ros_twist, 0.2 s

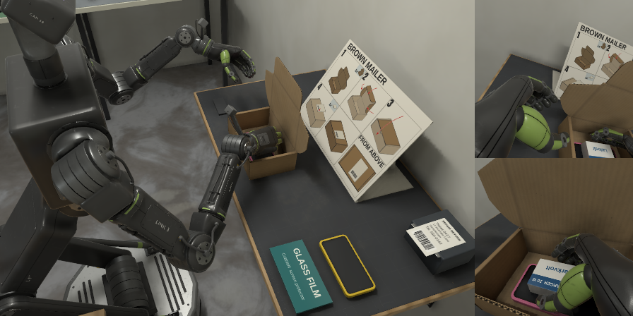R 534 32 41, 16 65 -74, 99 -11 12, 67, tips 15 6 124, 21 88 125, 4 88 125, -12 88 122, -27 90 109. L 558 206 163, 17 -83 -53, -98 -21 2, 52, tips 15 -13 125, 21 -80 125, 4 -80 126, -13 -81 122, -27 -83 109. Base. Camera 98 -791 897, 28 64 -71, 92 -40 0

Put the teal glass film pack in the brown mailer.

right_twist: {linear: {x: -0.007, y: -0.004, z: 0.184}, angular: {x: 0.00, y: 0.00, z: 0.00}}
right_gripper: {position: 0.074}
right_thumb: {thumb_x: 0.000, thumb_y: -0.028, thumb_z: 0.000}
right_index: {index_x: -0.001, index_y: 0.029, index_z: 0.000}
right_middle: {middle_x: 0.000, middle_y: 0.031, middle_z: 0.000}
right_ring: {ring_x: -0.001, ring_y: 0.030, ring_z: 0.000}
right_little: {little_x: 0.004, little_y: 0.022, little_z: -0.012}
left_twist: {linear: {x: 0.000, y: 0.000, z: 0.000}, angular: {x: 0.00, y: 0.00, z: 0.00}}
left_gripper: {position: 0.052}
left_thumb: {thumb_x: 0.000, thumb_y: 0.000, thumb_z: 0.000}
left_index: {index_x: 0.000, index_y: 0.000, index_z: 0.000}
left_middle: {middle_x: 0.000, middle_y: 0.000, middle_z: 0.000}
left_ring: {ring_x: 0.000, ring_y: 0.000, ring_z: 0.000}
left_little: {little_x: 0.000, little_y: 0.000, little_z: 0.000}
cmd_vel: {linear: {x: 0.000, y: 0.000}, angular: {z: 0.00}}
